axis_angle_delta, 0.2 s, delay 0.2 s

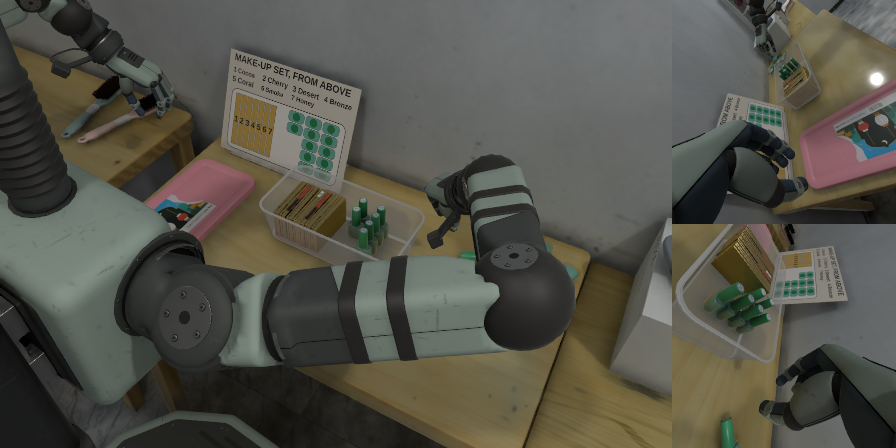R 523 -267 107, 28 -10 -96, 46 89 4, 13, tips 13 22 105, 12 58 106, 5 37 62, -8 34 55. L 399 281 174, 1 0 -100, -47 88 -1, 23, tips 12 -22 104, 18 -57 105, 4 -57 106, -11 -57 102. Base. Camera -146 -520 795, 57 41 -71, 57 -82 -1

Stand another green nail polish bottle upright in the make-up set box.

right position: 2.4 -3.5 -4.7; rotation: 0.04 0.18 -0.98 24.3; gripper: 1.3; thumb: 0.0 0.0 0.0; index: 0.0 0.0 0.0; middle: 0.0 0.0 0.0; ring: 0.0 0.0 0.0
left position: 0.0 0.0 0.0; rotation: -0.86 -0.51 -0.03 0.1; gripper: 2.3; thumb: 0.0 0.1 0.0; index: 0.0 0.0 0.0; ring: 0.0 0.1 0.0
base: 0.0 0.0 0.0
